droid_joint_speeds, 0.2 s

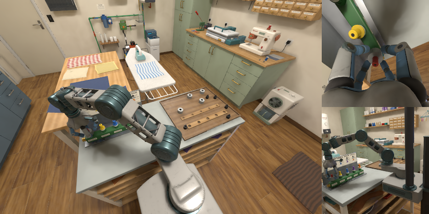R joints -5 -44 40 69 0 71 -56, 538 379 97, 0 0 -100, -27 96 0, 49, tips 0 -34 158, 33 0 157, 0 34 158, -34 0 158. Torso joints 590. Base. Head -23 46. Camera 14 132 703, 64 -27 -72, -39 -92 0

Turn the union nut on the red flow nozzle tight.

[0.11, -0.15, 0.05, -0.07, 0.00, 0.02, -2.09, 0.70, 0.000, 0.000, 0.000, 0.000, 0.000, 0.000, 0.000, 0.000, 0.000, 0.000, 0.000, 0.000, 0.000, 0.000, 0.000, 0.00, 0.00, 0.00]
